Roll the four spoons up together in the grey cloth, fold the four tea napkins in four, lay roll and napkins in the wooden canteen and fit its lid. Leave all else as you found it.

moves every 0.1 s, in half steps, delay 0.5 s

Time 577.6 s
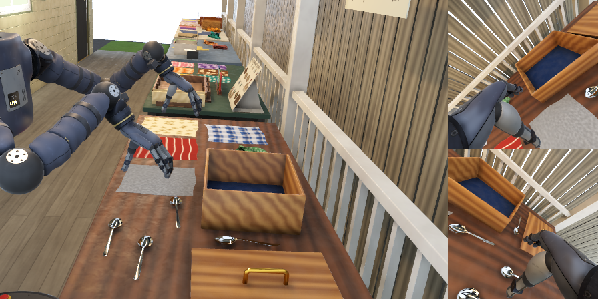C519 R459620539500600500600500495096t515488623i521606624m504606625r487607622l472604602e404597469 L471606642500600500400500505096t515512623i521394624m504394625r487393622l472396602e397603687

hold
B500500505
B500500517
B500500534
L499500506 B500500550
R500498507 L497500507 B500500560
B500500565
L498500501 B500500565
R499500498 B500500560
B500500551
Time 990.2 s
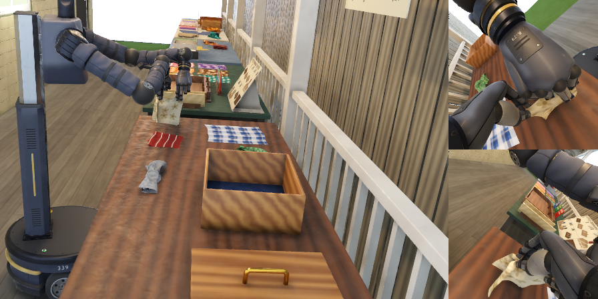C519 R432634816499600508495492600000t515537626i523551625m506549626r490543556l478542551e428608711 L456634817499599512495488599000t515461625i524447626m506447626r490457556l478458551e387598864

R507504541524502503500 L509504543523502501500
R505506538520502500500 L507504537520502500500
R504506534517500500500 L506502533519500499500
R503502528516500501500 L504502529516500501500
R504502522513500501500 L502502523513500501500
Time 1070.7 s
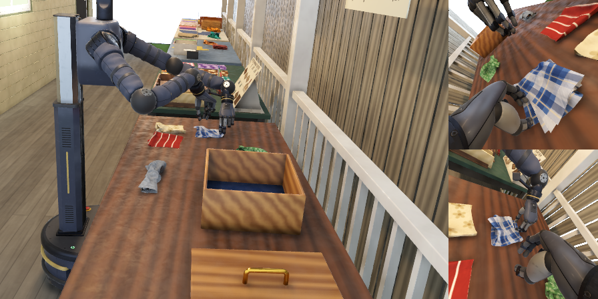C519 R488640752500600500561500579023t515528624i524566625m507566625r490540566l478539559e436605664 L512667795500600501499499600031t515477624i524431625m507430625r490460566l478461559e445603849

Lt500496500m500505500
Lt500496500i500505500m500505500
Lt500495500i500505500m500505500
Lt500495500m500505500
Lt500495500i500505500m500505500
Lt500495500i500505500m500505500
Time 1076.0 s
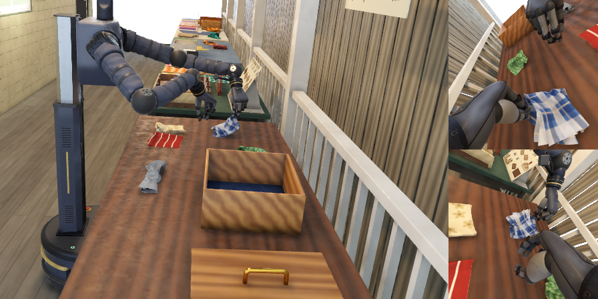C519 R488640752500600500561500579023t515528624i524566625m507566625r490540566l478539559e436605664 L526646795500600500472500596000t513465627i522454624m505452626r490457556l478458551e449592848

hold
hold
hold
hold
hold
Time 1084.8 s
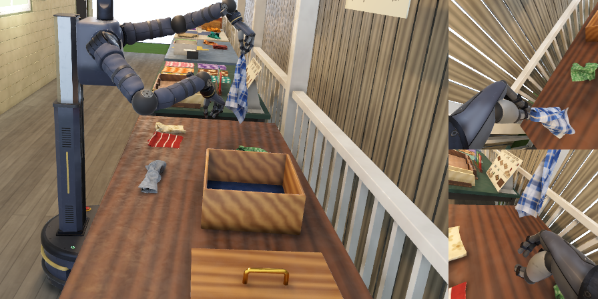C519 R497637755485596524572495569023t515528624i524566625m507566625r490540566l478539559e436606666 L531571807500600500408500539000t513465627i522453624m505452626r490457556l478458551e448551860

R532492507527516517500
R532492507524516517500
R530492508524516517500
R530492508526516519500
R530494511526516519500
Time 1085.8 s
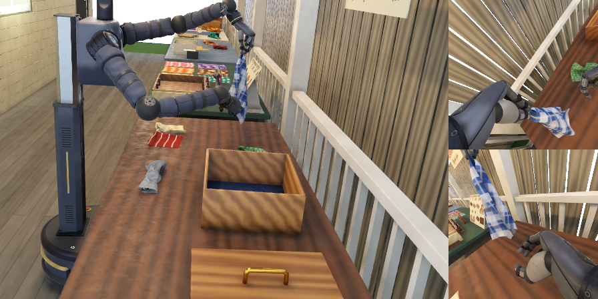C519 R514632760470564570591496542023t515528624i524566625m507566625r490540566l478539559e438614675 L531571807500600500408500539000t513465627i522453624m505452626r490457556l478458551e448551860

R521502544524514513500
R516502540521510512500e503514532
R513502532519508509500
R512502523512508506500
R507502517508506504500
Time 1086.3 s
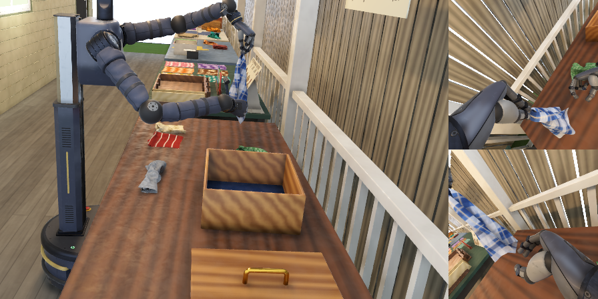C519 R522630769473536589596504527023t515528624i524566625m507566625r490540566l478539559e440620685 L531571807500600500408500539000t513465627i522453624m505452626r490457556l478458551e448551860

hold
hold
R500498500500500500500
hold
hold
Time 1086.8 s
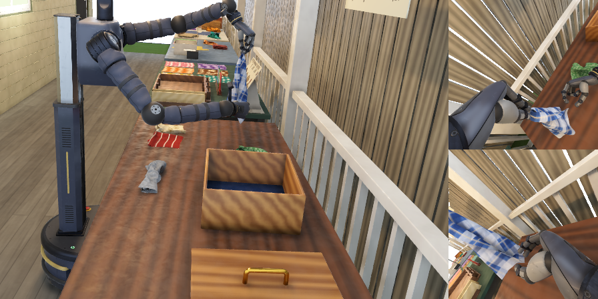C519 R527630779479519596598508520023t515528624i524566625m507566625r490540566l478539559e441624694 L531571807500600500408500539000t513465627i522453624m505452626r490457556l478458551e448551860

hold
R499500506
R498500511
R497502517
R495504521
R495504523
R495504523
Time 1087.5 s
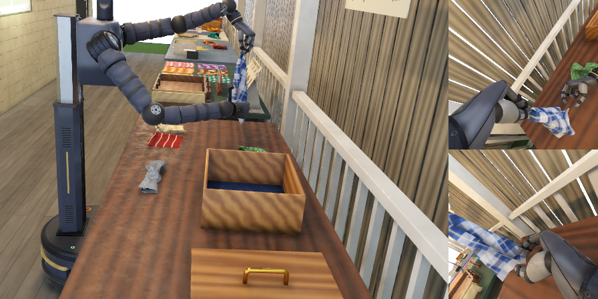C519 R527630779480517596598508519023t515528624i524566625m507566625r490540566l478539559e441625695 L531571807500600500408500539000t513465627i522453624m505452626r490457556l478458551e448551860

R496504522
R497504520
R497502517
R498502511
hold
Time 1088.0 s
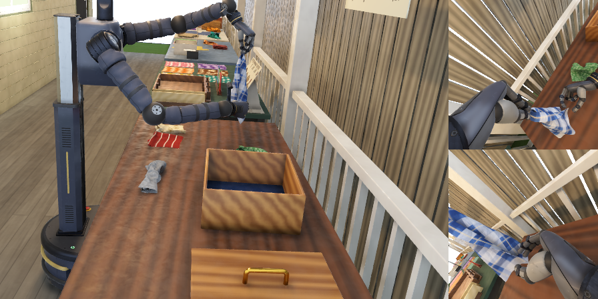C519 R526631785479517596598508519023t515528624i524566625m507566625r490540566l478539559e441625698 L531571807500600500408500539000t513465627i522453624m505452626r490457556l478458551e448551860

R498500501
hold
hold
hold
Rt500503500i500496500m500496500
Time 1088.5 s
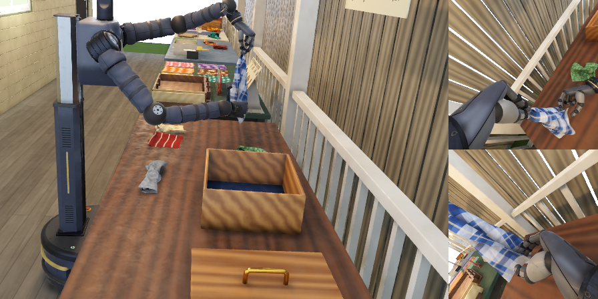C519 R526631789479517596598508519023t515528624i524566625m507566625r490540566l478539559e441626700 L531571807500600500408500539000t513465627i522453624m505452626r490457556l478458551e448551860

Rt500504500i500495500m500495500
Ri500495500
Rt500503500i500495500m500495500
Rt500503500i500495500m500495500
Ri500495500m500495500
Rt500503500i500495500m500495500
Rt499503500i500495500m500495500
Rt499503500i500494500m500495500
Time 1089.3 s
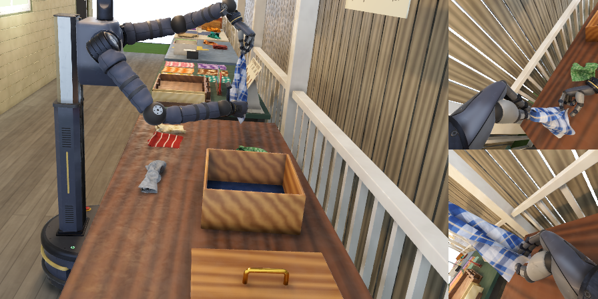C519 R526631789479517596598508519016t515531624i524562625m507562625r490540566l478539559e441626700 L531571807500600500408500539000t513465627i522453624m505452626r490457556l478458551e448551860

Rt500504501m500496500
hold
Rt500505500i500495499m500495500
Rt500507500
Rt500508499
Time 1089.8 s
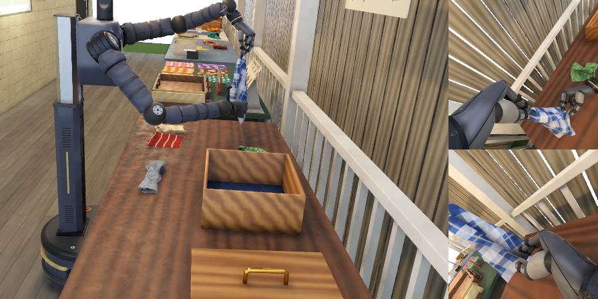C519 R526631789479517596598508519005t515535624i524555626m507554625r490540566l478539559e441626700 L531571807500600500408500539000t513465627i522453624m505452626r490457556l478458551e448551860

Rt500509498i498496499m499495498
Rt501517494i497493497m498491495r500500498l501500498
Rt502523491i496490496m498488493r500500497
Rt502524491m498488493l501501497
Rr500500497
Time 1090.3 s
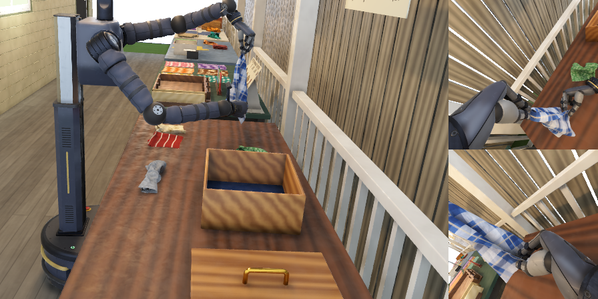C519 R526631789479517596598508519000t515537626i525549625m507551627r490540566l478539559e441626700 L531571807500600500408500539000t513465627i522453624m505452626r490457556l478458551e448551860

Rr500500497l501500497
Rm502493496r500500497l500500498
Rr500500497l500500498
Rr500500497l500500498
Rl500501498
Rr500501498l500501498
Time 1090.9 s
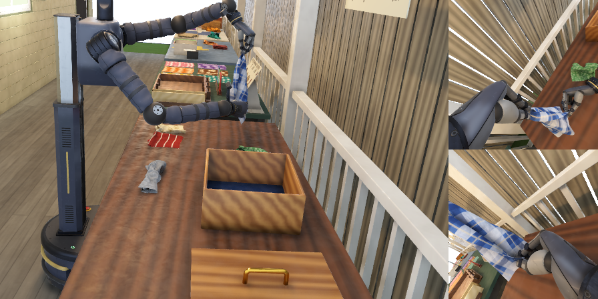C519 R526631789479517596598508519000t515540625i525549625m503546624r490540563l479540556e441626700 L531571807500600500408500539000t513465627i522453624m505452626r490457556l478458551e448551860

Rr500501498
Rl500501499
Rr499501499l500501499
R500498500
R499492498497500500500r499501499 L497500502500498500500
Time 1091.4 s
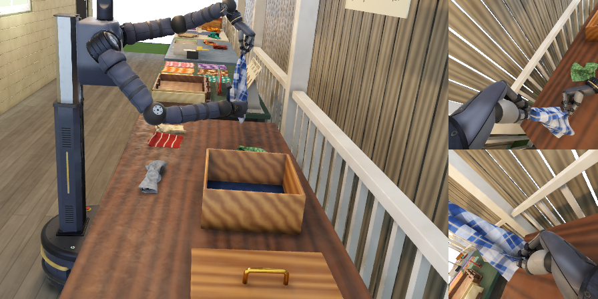C519 R526631789479517596598508519000t515540625i525549625m503545624r490540558l479540553e441626700 L531571807500600500408500539000t513465627i522453624m505452626r490457556l478458551e448551860

R497484495492500499500r500502499 L495500506
R496476491488500497500 L493500507500496500500
R496470491484500494500 L491500509500494500500
R496462488481500494500 L489500513500492500500
R495458486478500494500 L489498515500492500500
R492452486473500493500 L488498518500492500500
R491448484470500492500 L486500518500490500500
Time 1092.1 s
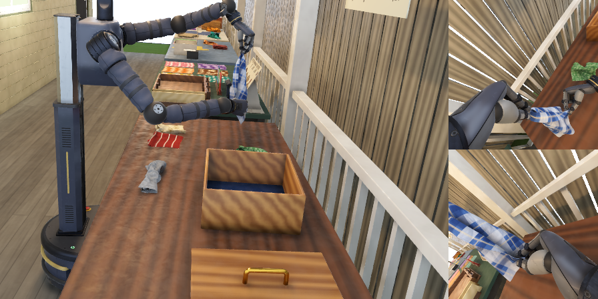C519 R525629788480522595598508519000t515540625i525549625m503545624r490542556l478542551e442625698 L530571808500600500407500537000t513465627i522453624m505452626r490457556l478458551e448551861

R493446483471500491500e525444470 L484500519500490500500
R493446483471500491500 L487500519500490500500
R491446484470500492500 L486500518500490500500
R490450485470502492500 L483502517500490500500e486494522
R486454488470502492500t502520492 L480506520501490502500
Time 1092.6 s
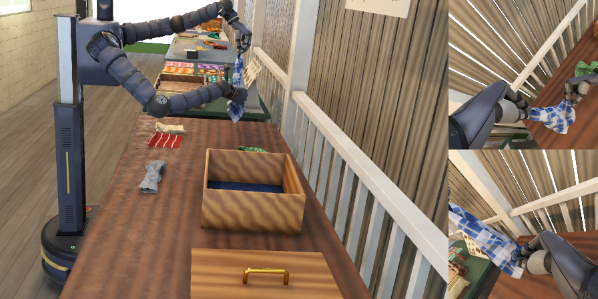C519 R524620785482540590598506517000t515540625i525549625m503545624r490543556l478542551e447615689 L528571811500600500405500531000t513465627i522453624m505452626r490457556l478458551e446551865

R483456487470500492500 L475508520501490502500
R481462487471500494500 L474510519500490500500
R477466489469500495500 L470514517500490500500
R474470491469500495500 L466520517498488501500
R471474491469502495500 L463522517498488501500
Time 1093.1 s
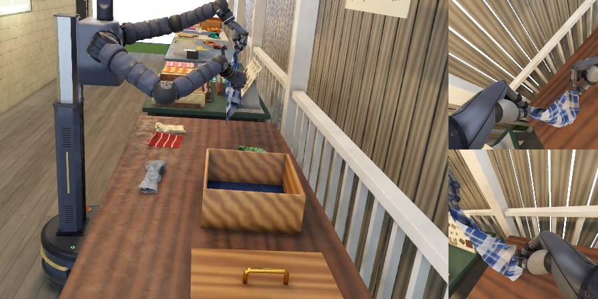C519 R522605779488568573599502514000t515541625i525549625m503545624r490543556l478542551e453600683 L523571817500600500402500521000t513460626i522453625m505454626r490457556l478458551e443551871

R467480492470502497500 L460526516500490500500
R465484493470502497500 L457528516500490500500
R465486493470500497500 L457528516501490502500
R467488492472502495500 L456528514501490502500
R467490492473502497500 L458528513500490500500e476504525
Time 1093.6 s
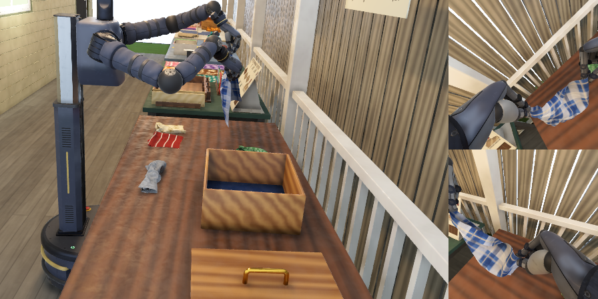C519 R516596775493586550599501513000t515542625i525550626m503544624r490543556l478542551e457588683 L515575822500600500401500510000t513460626i522453625m505454626r490457556l478458551e438552879

R467490494473502497500 L460528514500490500500
R470492497476502497500 L465524513500492500500
R475492496479500498500 L468522511500492503500
R479494495483500500500 L474516509500494503500
R482496496486500500500 L477514506500496500500
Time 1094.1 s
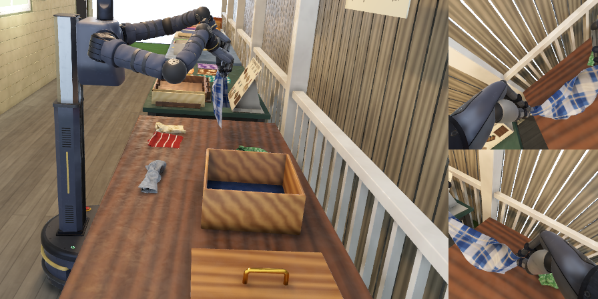C519 R506593772497597525599500511000t515542625i525550626m503544624r490543556l478542551e461579685 L503583826500600500400500500000t513460626i522453625m505454626r490457556l478458551e431556887

R488496497489500498500 L483510504500496500500
R492498499492500499500 L488508504
R494498499 L494504502500498500500
hold
R500500500
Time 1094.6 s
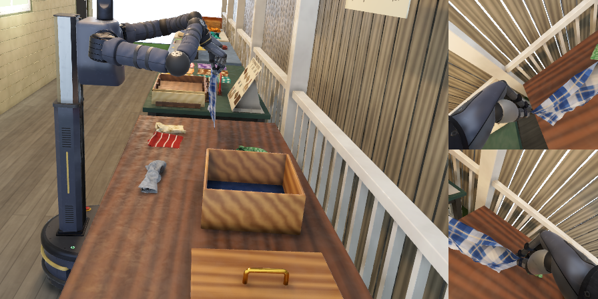C519 R499591770499600505600500509000t515542625i525550626m503544624r490543556l478542551e463573690 L494589829500600500400500493000t513460626i522453625m505454626r490457556l478458551e425558893

hold
R500500500
hold
hold
hold
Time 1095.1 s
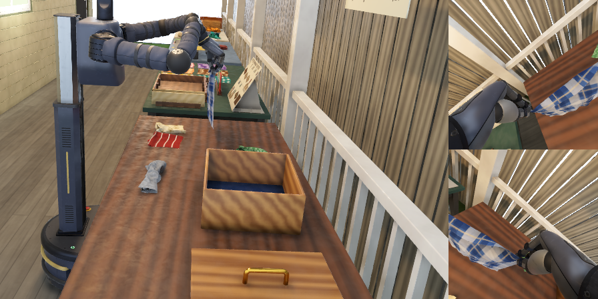C519 R498590769500600500600500510000t515542625i525550626m503544623r490543556l478542551e464571691 L492591830500600500400500491000t513460626i522453625m505454626r490457556l478458551e424559894

R500500500500502500500
hold
hold
hold
hold
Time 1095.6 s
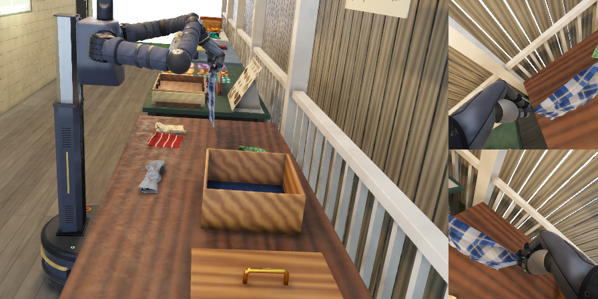C519 R498591769500600500600500510000t515542625i525550626m503544623r490543556l478542551e464571691 L492591830500600500400500491000t513460626i522453625m505454626r490457556l478458551e424559894

hold
hold
hold
hold
hold
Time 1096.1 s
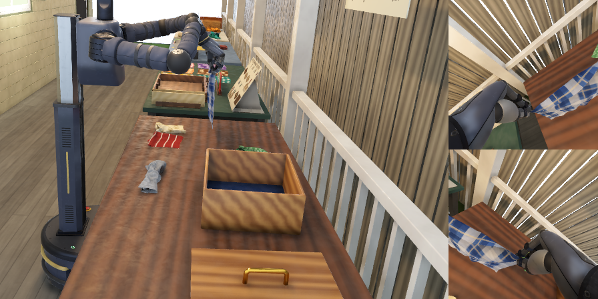C519 R498591769500600500600500509000t515542625i525550626m503544623r490543556l478542551e464571692 L492591830500600500400500491000t513460626i522453625m505454626r490457556l478458551e424559894

hold
hold
hold
R507500500 L507502500
R514502500e500492500 L516502501
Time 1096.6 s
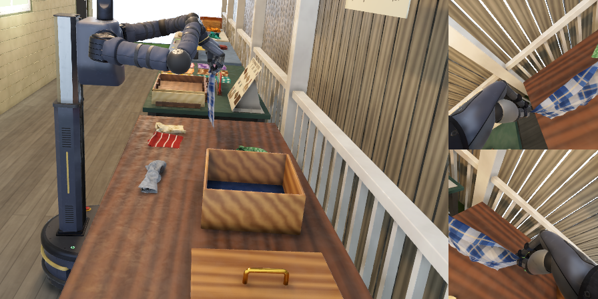C519 R498591769500600500600500509000t515542625i525550626m503544623r490543556l478542551e464571692 L492591830500600500400500491000t513460626i522453625m505454626r490457556l478458551e424559894

R520504500 L521504502500500497500
R526506501500500497500 L526504501
R531508502 L531506502500500497500
R536508502500500497500 L538508502500500497500
R543508501501500494500 L543508501499500496500
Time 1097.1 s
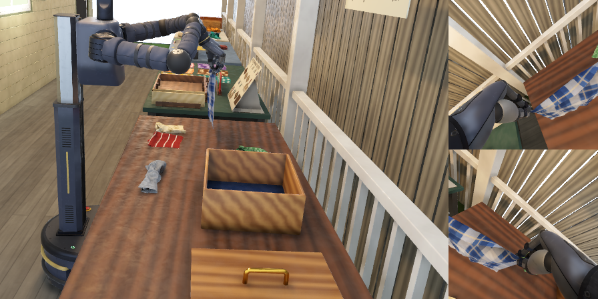C519 R499591770500600500600500509000t515542625i525550626m503544623r490543556l478542551e464571692 L493591830500600500400500491000t513460626i522453625m505454626r490457556l478458551e424559894

R548510502 L548510502501500494500
R554510503499500496500 L554510503501500494500e520498480
R560512504501500494500 L560510504501500494500
R567512504501500494500 L564510503501500494500
R568512503501500494500 L568514503501500494500
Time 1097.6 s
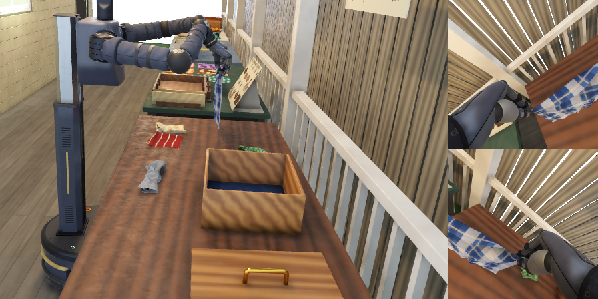C519 R507592770502600501600498509000t515542625i525550626m503544623r490543556l478542551e464571692 L502593830502600500400502491000t513460626i522453625m505454626r490457556l478458551e427560892

R570514504500500493500 L571514503500500493500
R570514504500500493500e505500524 L570514504500500493500
R568514503503500493500e507498527 L568512503501500494500
R566512502503500493500e507500530 L567512504501500494500
R561512503500500493500e505500531 L563512502500500493500
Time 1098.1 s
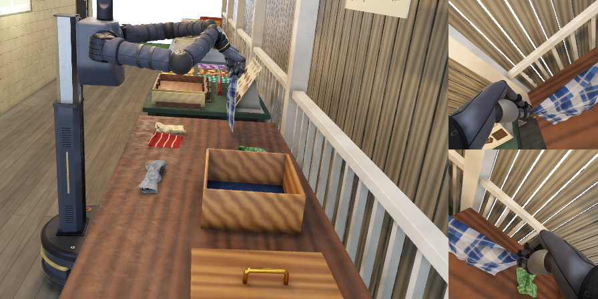C519 R524596771506600501599494509000t515542625i525550626m503544623r490543556l478542551e465572696 L519595831507600501401507491000t513460626i522453625m505454626r490457556l478458551e433562886

R558510505500500493500 L558510502500498493500
R552510504501502494500 L551510503501498494500
R546508502 L546508502501500494500
R540506501502500496500 L538508502
R534504503501500494500 L534506503500500497500
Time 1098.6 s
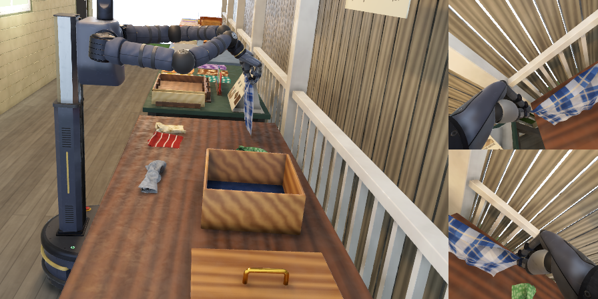C519 R544599772511599501599489509000t515542625i525550626m503544623r490543556l478542551e467573704 L538599832512599501401512492000t513460626i522453625m505454626r490457556l478458551e441564876

R528504502 L530504501500500497500
R523504501 L523504501500500497500
R517502500500500497500 L518502502500500497500
R511502502 L513500501500500497500
R506500501
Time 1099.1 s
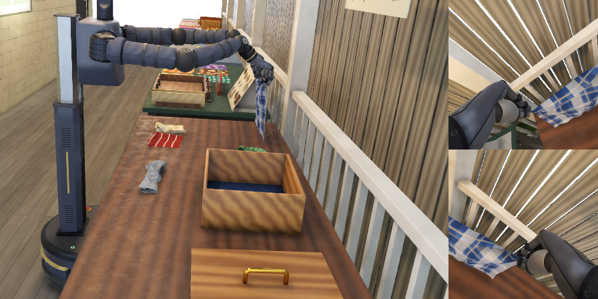C519 R557602772515599502598485508000t515542625i525550626m503544623r490543556l478542551e468572713 L552602833515599501402515491000t513460626i522453625m505454626r490457556l478458551e447566866

hold
L500500500
L500500500
hold
hold
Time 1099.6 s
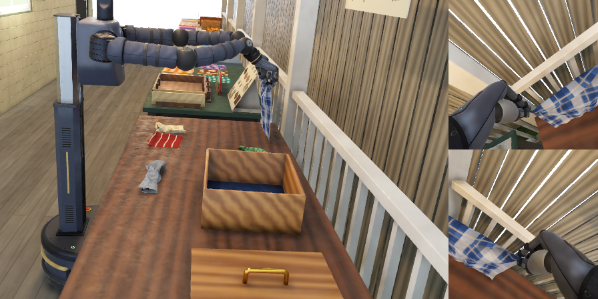C519 R563603773517599502598483508000t515542625i525550626m503544623r490543556l478542551e468572719 L557603833517599502402517492000t513460626i522453625m505454626r490457556l478458551e450567860

hold
hold
hold
R500500500
hold
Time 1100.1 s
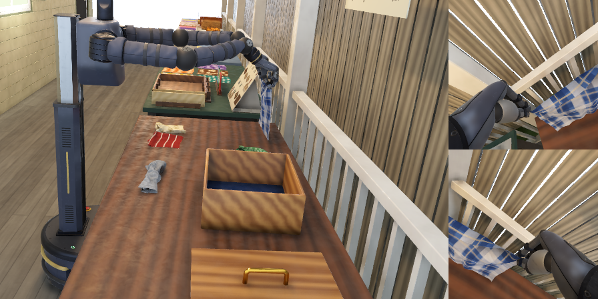C519 R563603773517599502598483508000t515542625i525550626m503544623r490543556l478542551e468572719 L557603833517598502402517492000t513460626i522453625m505454626r490457556l478458551e450567859

hold
R496506501 L496506501
R490512500 L492512499500500503500
R486518498 L487520499
R482522498 L482522498498500504500
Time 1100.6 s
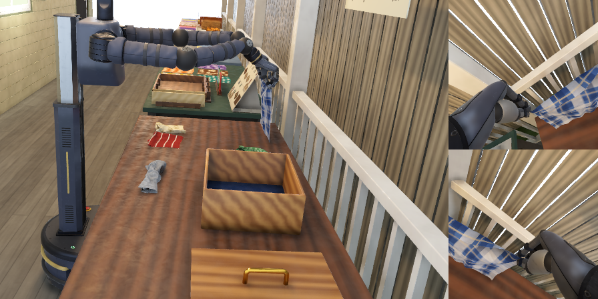C519 R563603773517599502598483508000t515542625i525550626m503544623r490543556l478542551e468572719 L557603833517598502402517492000t513460626i522453625m505454626r490457556l478458551e450567860

R473524497499498498500 L473524500499498506500e490500524
R464522498e495516459 L465524496500500507500e487500527
R455522495500500497500 L458522496500500507500
R450520496 L452520495499500508500
R449524494500500497500 L450524496499500508500
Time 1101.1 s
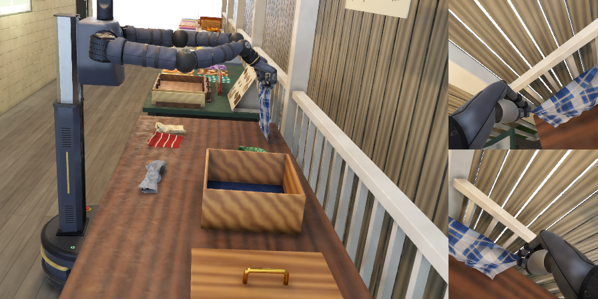C519 R560606772517599502598483508000t515542625i525550626m503544623r490543556l478542551e468574717 L555606833516599501402516491000t513460626i522453625m505454626r490457556l478458551e449568861

R452526495499500496500 L453526497499500506500
R452530495499500496500 L453530497499500506500
R453532497501500494500 L455532495500500507500
R455534495502500496500e488520469 L458534496500500507500
R458536496502500496500e489518474 L459534495497500507500
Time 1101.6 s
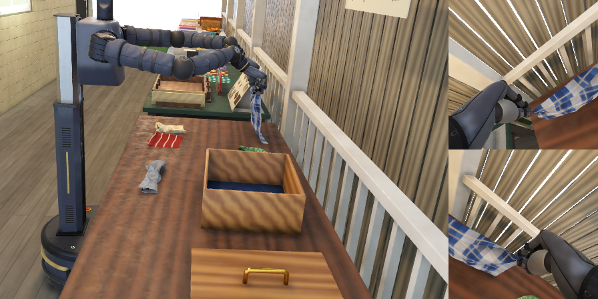C519 R549613772520598502598480509000t515542625i525550626m503544623r490543556l478542551e466579706 L544613832509600501401509491000t513460626i523453625m505454626r490457556l478458551e446570869

R458536496499500496500 L459536498497500507500
R456538497499500496500 L459536498499500506500e487510517
R458536496501500494500 L459536498500500507500e486504518
R458536496501500494500 L459536495
R458536496501500494500 L459534495499500506500
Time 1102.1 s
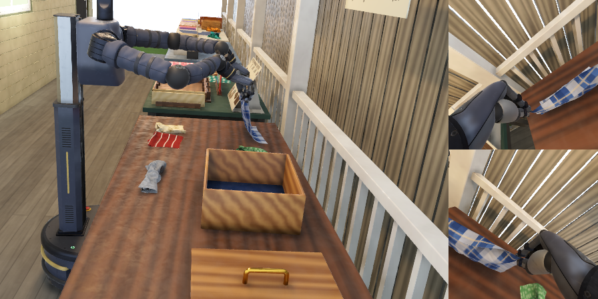C519 R536621770525597502596475509000t515542625i525550626m503544623r490543556l478542551e463586696 L531622831504600501400504491000t513459626i523452625m505453626r490457556l478458551e441574877

R458536496501500494500 L459536495500500507500
R457538494499500496500 L459536498500500507500
R458538496499500496500e485518486 L458536496499500506500
R458536496500500493500 L459536495499500506500
R458536496500500493500 L460536496499500506500
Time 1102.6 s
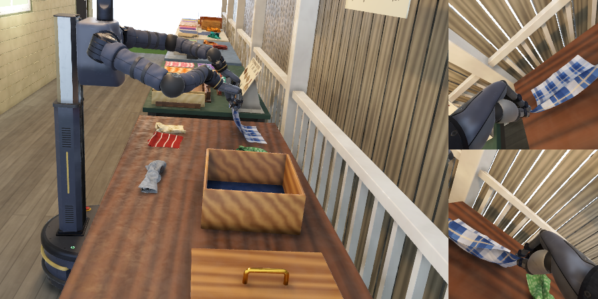C519 R525632770530595503595469508000t515542625i525550626m503544623r490543556l478542551e459594690 L519632830499600500400499491000t513459626i523452625m505453626r490457556l478458551e436577882

R456538497501500494500 L459536498499500506500
R459536498501500494500 L459536498499500506500
R462534495499500496500 L463532497499500506500
R465530496499500496500 L468530496499500506500
R470526497e489514495 L473526497501500504500
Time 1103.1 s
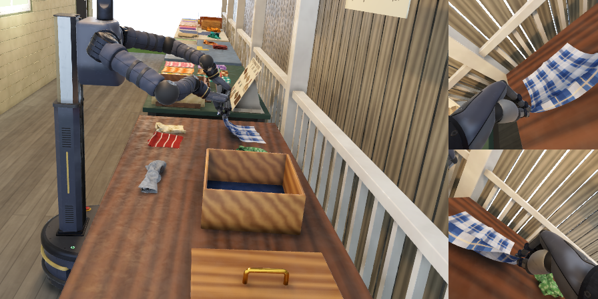C519 R513642768536593503593464508000t515542625i525550626m503544623r490543556l478542551e454600686 L508642829493600499401493491000t513459626i523452625m505453626r490457556l478458551e432581886

R476522497500500497500e492510496 L476522497
R482514498e493508497 L480516497500500503500
R484512499500500497500 L484512499
R492508499
hold
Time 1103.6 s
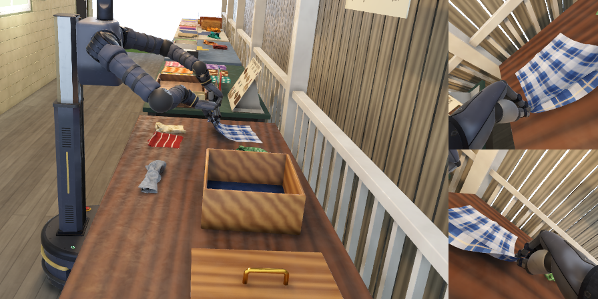C519 R502651767540591503591460508000t515542625i525550626m503544623r490543556l478542551e449608684 L497651828488599499401488491000t513459626i523452625m505453626r490457556l478458551e428585888

hold
hold
R497504500 L497504500500500503500
R493508500 L492510499
R490512500500500497500 L489516498501500504500
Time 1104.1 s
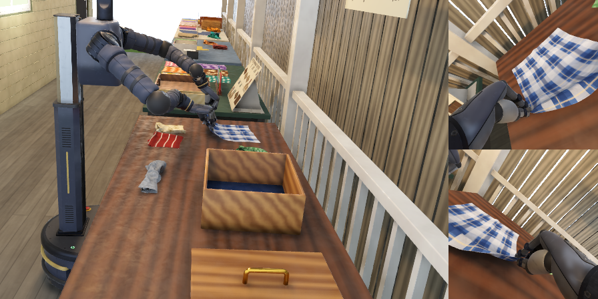C519 R498654767542590504590457508000t515542625i525550626m503544623r490543556l478542551e447610683 L493654827486599499401486491000t513459626i523452625m505453626r490457556l478458551e427587889

R487516499501500494500 L489518498499500506500
R486518498 L489518498499500506500
R487516499500500497500 L487518499499500506500e502500499
R487518499499500496500 L491520501499500506500
R486520500501500494500 L498518501499500506500
R487518499501500494500 L504516499501500504500
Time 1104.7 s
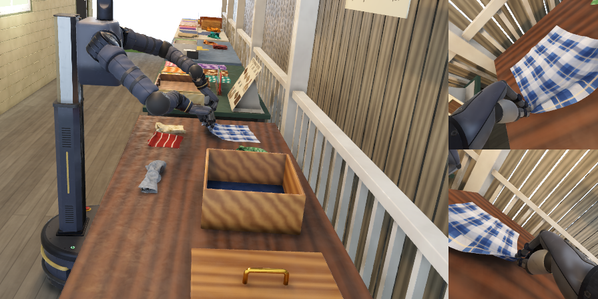C519 R497656767543590504590457508000t515542625i525550626m503544623r490543556l478542551e446611683 L492656827484599499402484491000t513459626i523452625m505453626r490457556l478458551e427588889

R489516498 L510514500501500504500
R492512499500500497500 L510512500
R494510499500500497500 L507508500500500503500
Re502498503
hold
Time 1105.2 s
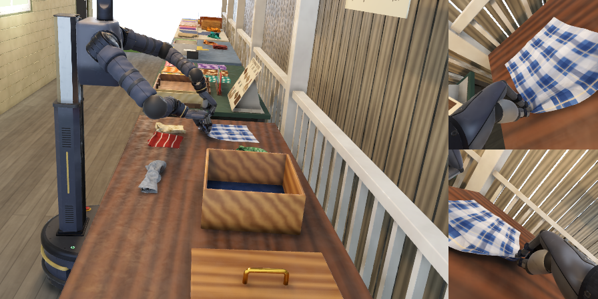C519 R494661767547588504588453508000t515542625i525550626m503544623r490543556l478542551e444615683 L490662827479598498403479491000t513459626i523452625m505453626r490457556l478458551e427589888

R500500500
hold
Li498508497
Rt502511496i497495498m503501500r500499502l500499501 Lt503485495i500502499m501502497r500501502l500501501
Rt501496499i500508500m503513502r500500504l501498505 Lt502502499i502489502m501490500r500501503l501502505
